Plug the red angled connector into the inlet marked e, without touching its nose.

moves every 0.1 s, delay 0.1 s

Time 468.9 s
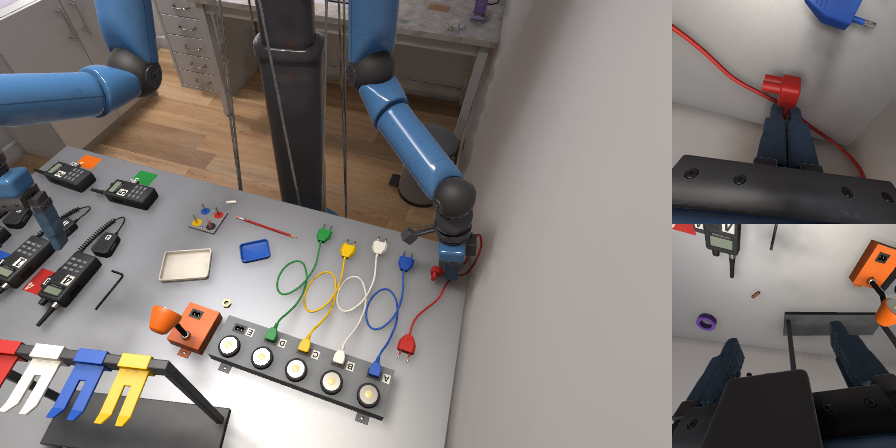C551 R373628343502596471599502514094e402599429 L564683360519598489527505596006e519602434

R521501500491468509500 L486453499500494503500
R525501500491468509489 L477448497500488505500
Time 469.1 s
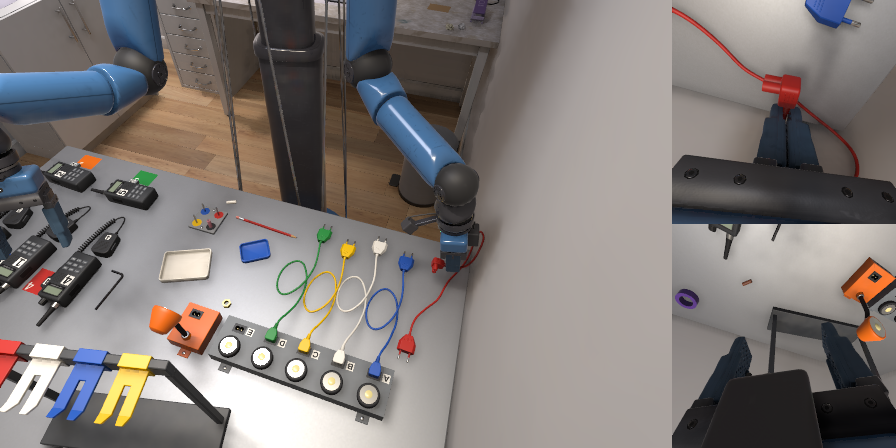C551 R377629343503594466592510537075e403600432 L562674360518598489525506597006e518602437

R527501501491468510500 L466451496500484508500
R529500501491469511490 L457458494500481510500
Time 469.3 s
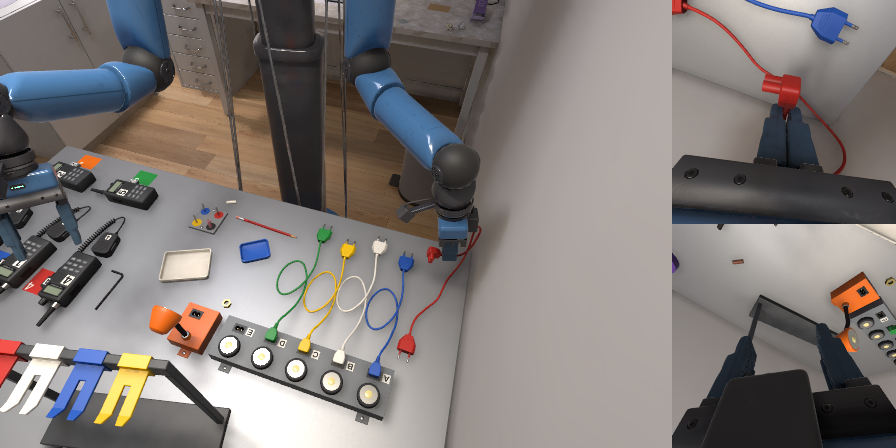C551 R383629343505592461579520557066e406601436 L556662360515598491514507599006e517602439

R532500501491469511500 L449467493501480512500
R533501501490469512491 L443475492502480514500
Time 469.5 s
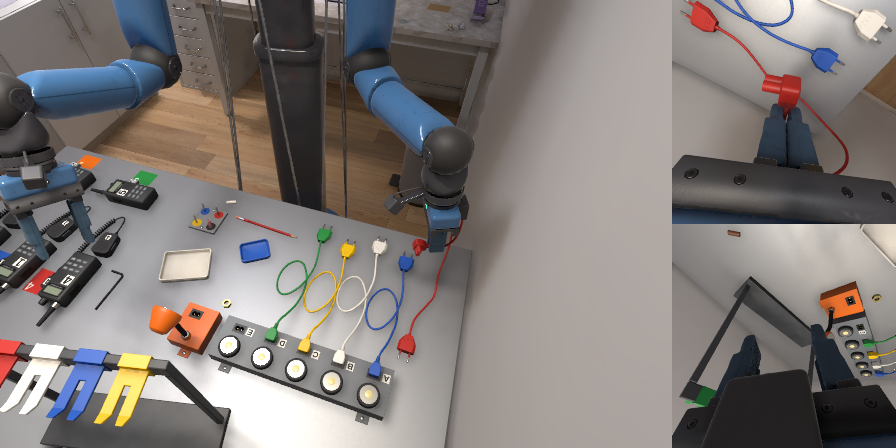C551 R390629343507590456561531573056e408602440 L546653358509599492499508600006e517602439

R534501501489470512500 L439483492503480515500
R536501502489470512491 L437490492504481515500
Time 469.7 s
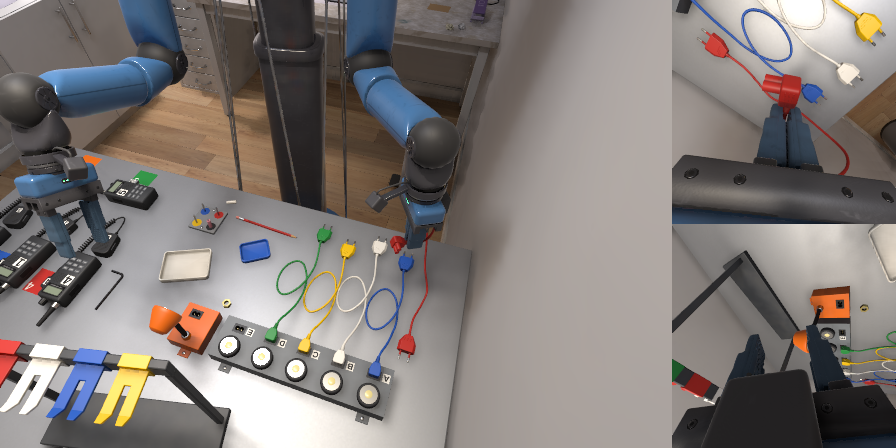C551 R397629343509587451539542582047e410602444 L533649357500600495483505598006e518602438

R537502502489470513500 L436496492506481516500
R537502501489471513497 L435500492507482518500
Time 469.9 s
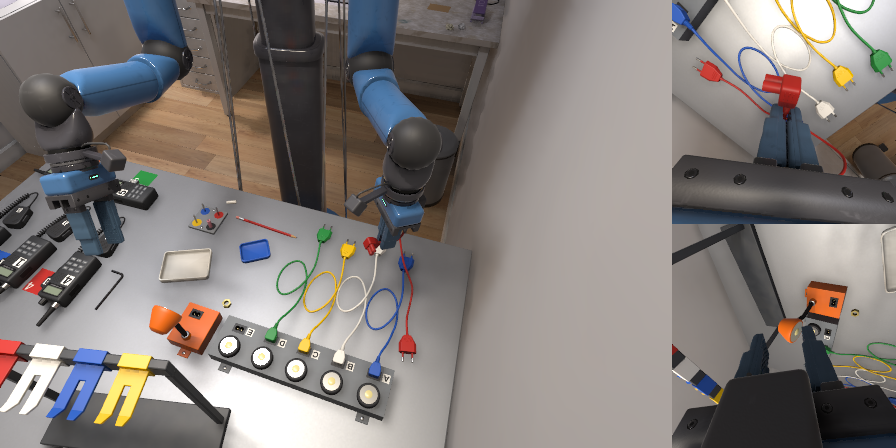C551 R406630344513584447515551585038e411602449 L519647355489599498469499595006e518602436

R537503500488471514500 L435504492508483519500
R538504500487471514500 L435507492510483519500
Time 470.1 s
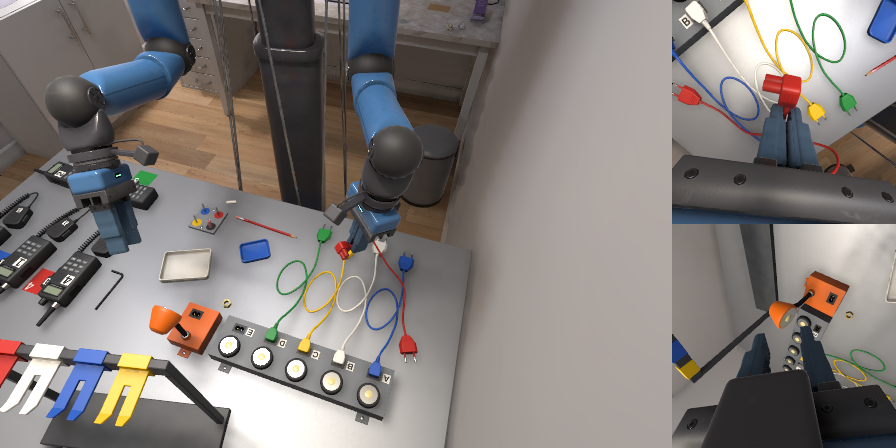C551 R414630343516581443490559580035e412602453 L505647354477597501457489590006e519602433

R538505501487472514500 L438509493513485519500
R536505500487473515500 L441510494514486519500
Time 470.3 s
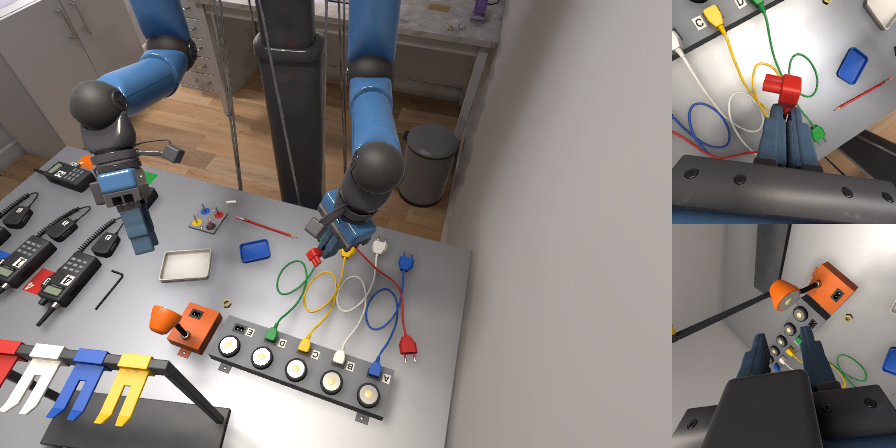C551 R420631343519578440472563573035e412602456 L494649353467594504450479584006e518602430

R535506499486473515500 L445511494516487518500
R534507498485473515500 L451511495517489517500
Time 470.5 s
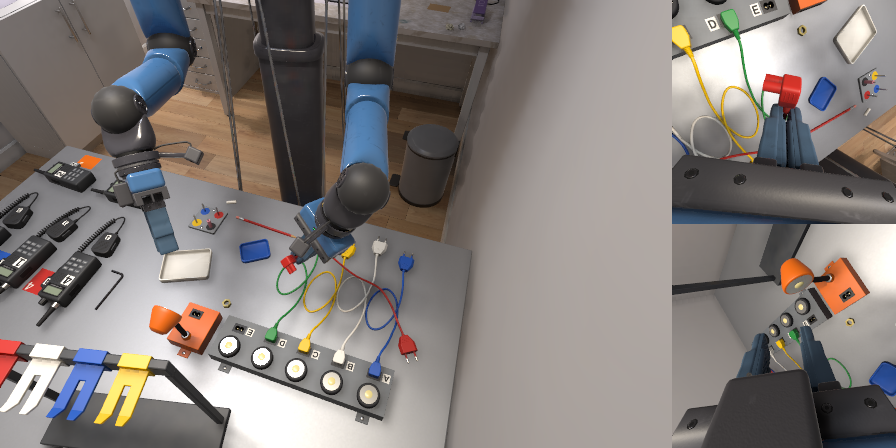C551 R430632343524573436446564554035e412602459 L479652352450586512446459573006e517602425

R532510497485474515500 L460510496516491516500
R529511496485475515500 L468509497514493514500
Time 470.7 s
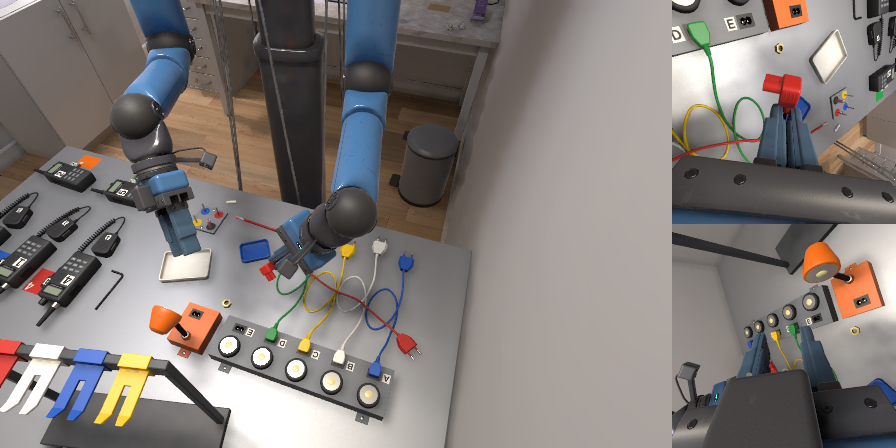C551 R438634343529569434429562534035e411602460 L468654351439577519447443563006e516601420

R526512495486479514500 L477506498511495510500
R523513495489484511500 L485504499509497507500
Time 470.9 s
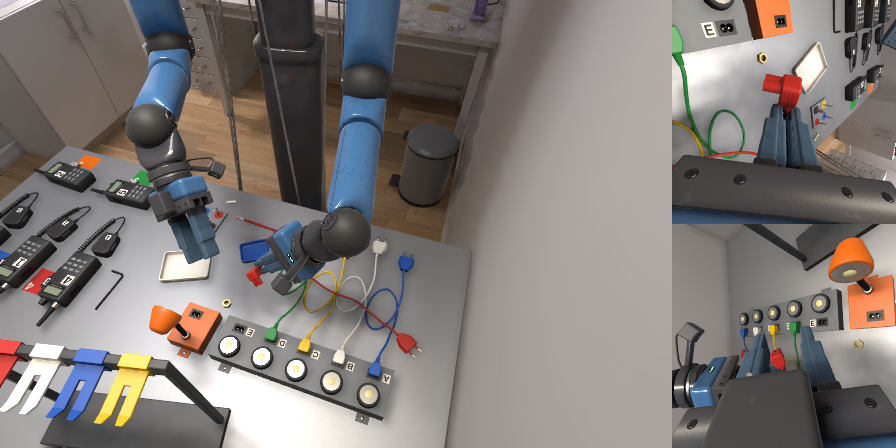C551 R444637341533565432418555513035e410602460 L462656350432569523450432554006e515600415

R518514494494491505500 L492502499505499504500
R513514494
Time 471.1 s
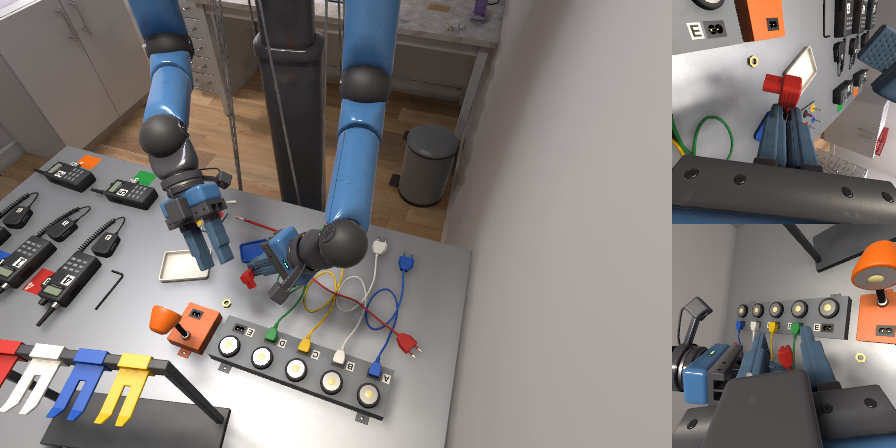C551 R449640340535563431413549501035e410602459 L459657350428565526452427549006e514599412

R508508496499500500500
hold
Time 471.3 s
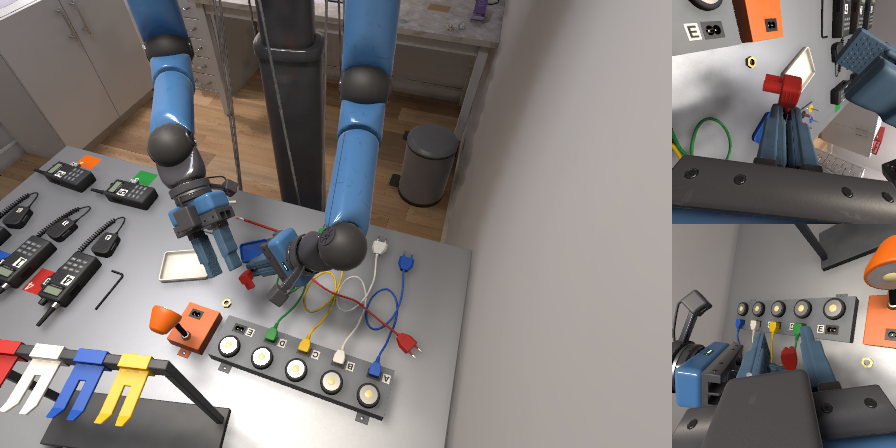C551 R451643339536562431413549499035e411602457 L459657350428564527453427549006e514599411

R500500501
hold
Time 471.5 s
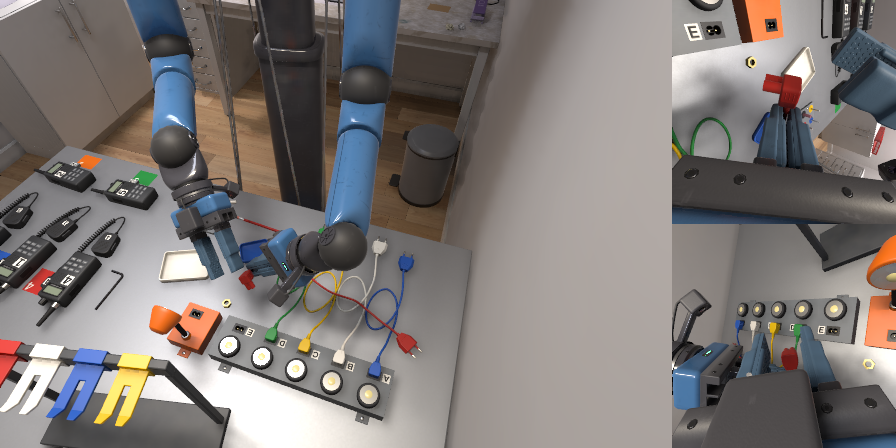C551 R452643338536562430413549499035e411602457 L459657350428564527453427549006e514599411

hold
hold
R504505502502498500496
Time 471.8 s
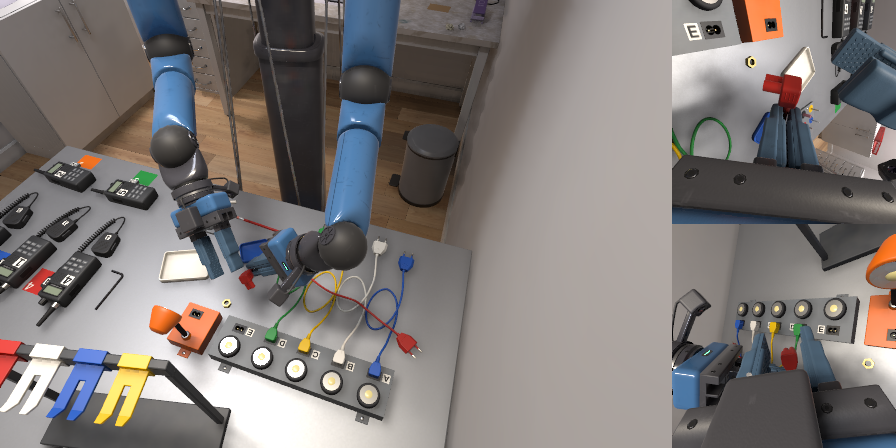C551 R452643339536562430413549499035e411602457 L459657350428564527453427549006e514599411

R507511504503496500500
R508514503503496500500
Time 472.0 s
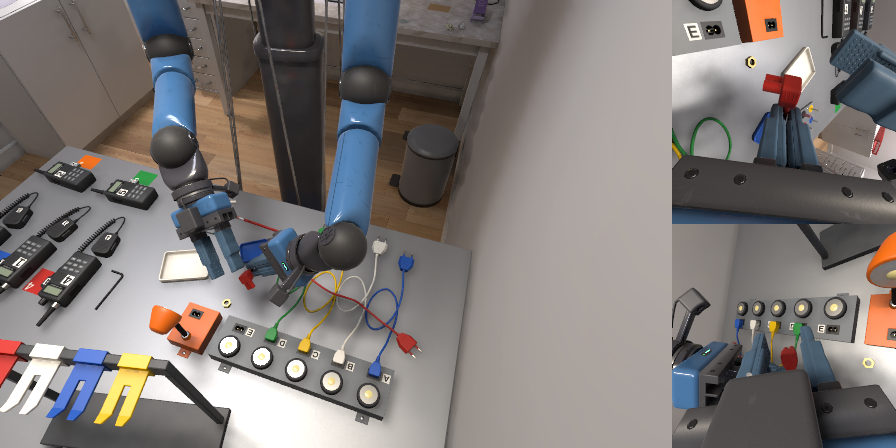C551 R452643339536562431413549499035e411602456 L459657350428564527453427549006e514599411

R509514501502497500500
R507511499
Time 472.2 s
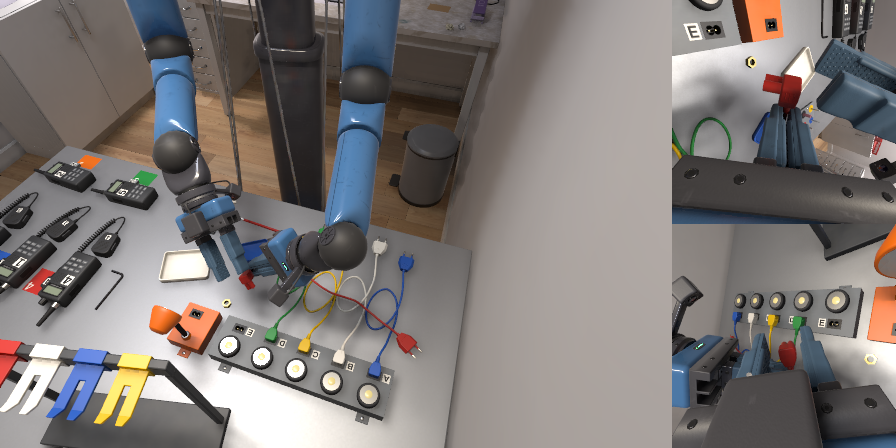C551 R454647340539564434413550497035e411602455 L459657350428564527453427549006e514599411

R504507499
R502503500
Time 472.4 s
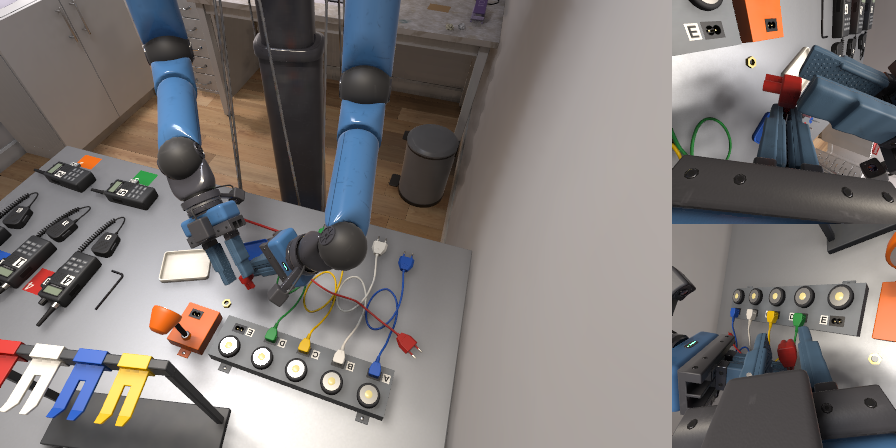C551 R456649339539565435413549496031e411602454 L459657350428564527452427549006e514599411

hold
hold
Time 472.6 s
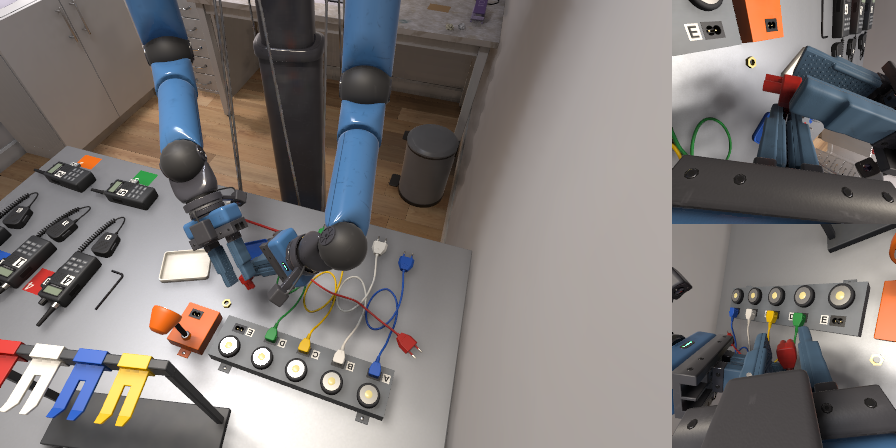C551 R456651339539565435413549496031e411602454 L459657350428564527453427549006e514599411

R500500500500500500469
hold
hold
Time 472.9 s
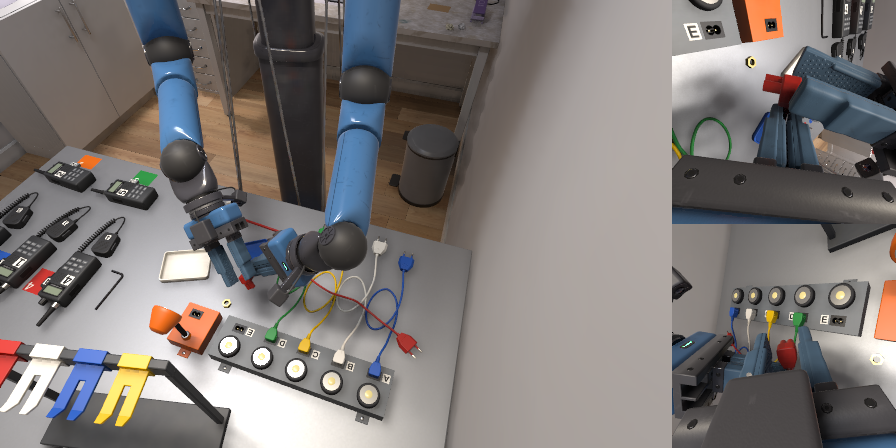C551 R456651339539565435413549496031e411602454 L459657350428564527453427549006e514599411

hold
hold
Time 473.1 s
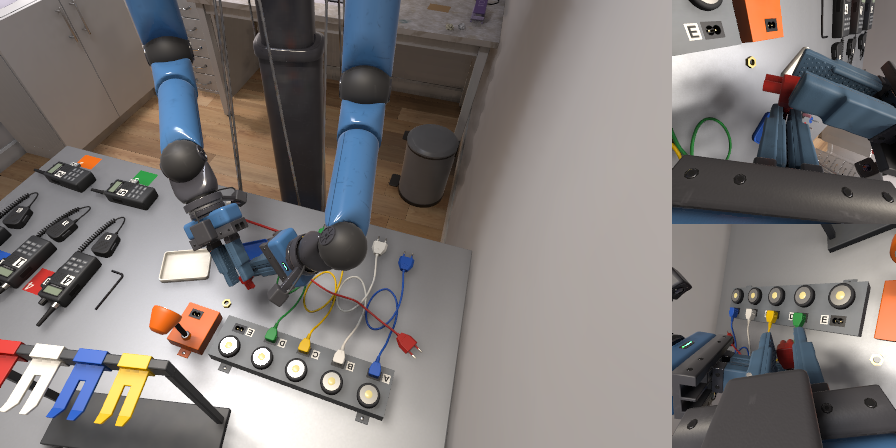C551 R456651339539565435413549496021e411602453 L459657350428564527453427549006e514599411

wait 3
L500500501500500500510
L500500500500500500507
hold
hold
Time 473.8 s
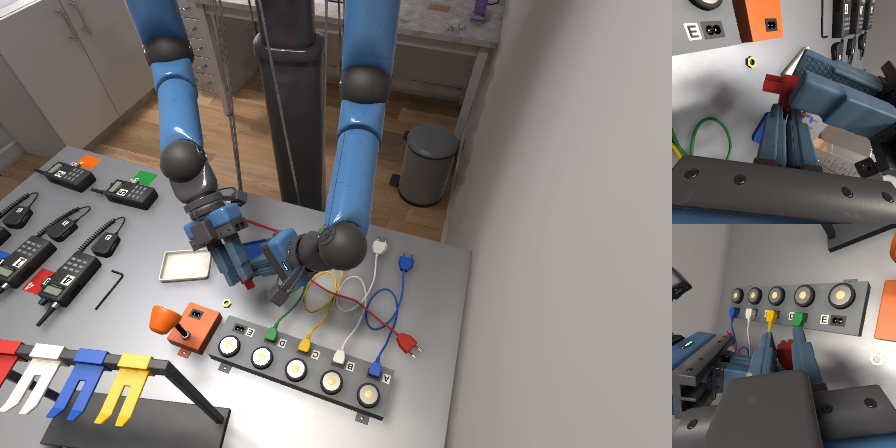C551 R456651339540565435413549496020e411602454 L459657350428564527453427549006e514599411

hold
hold
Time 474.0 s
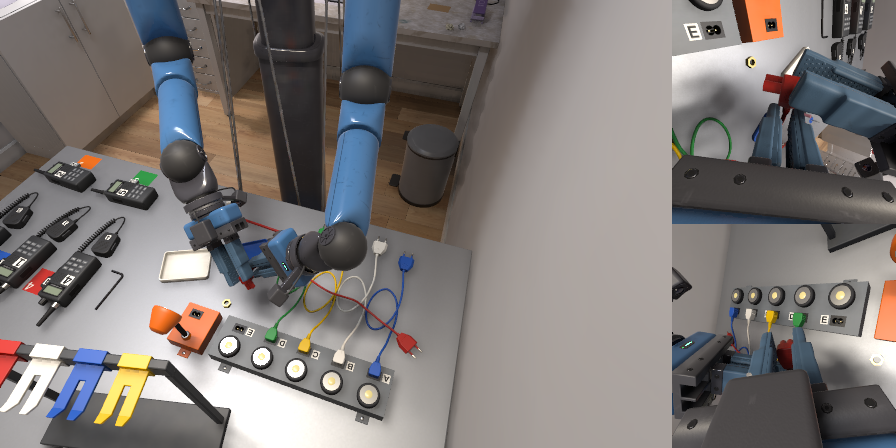C551 R456651339539565435413549496020e411602453 L459657350428564527453427549015e514599411

L504497500
L509492498
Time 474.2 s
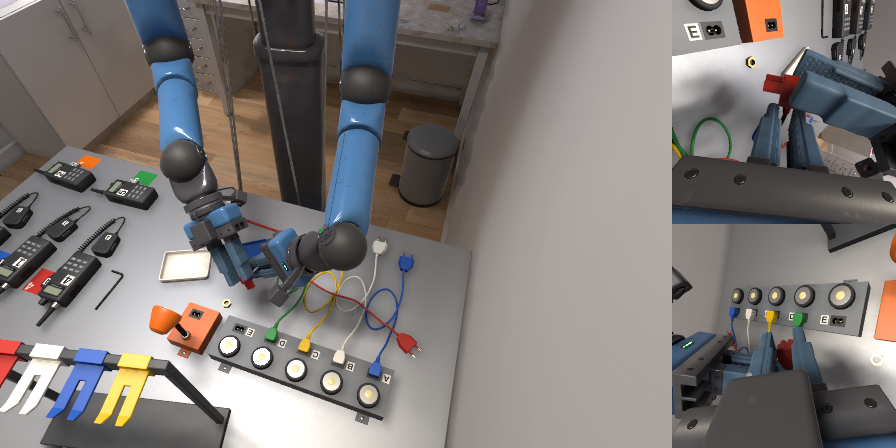C551 R456651339539565435413549496020e411602453 L459657350428564527453427549013e514599411

L518484494
L528475491
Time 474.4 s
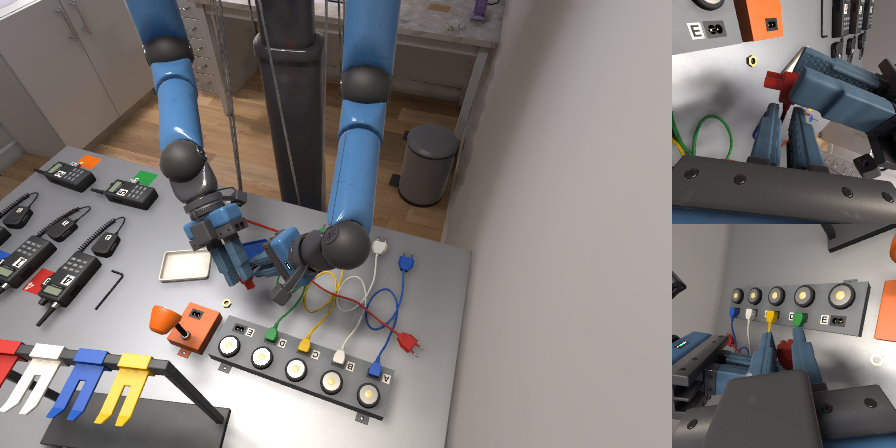C551 R456651339540565435413549496020e411602453 L461655350428564526453427549013e515599411

R500500500502500501500 L533469489500500500534
R499501498505500502500 L534468489
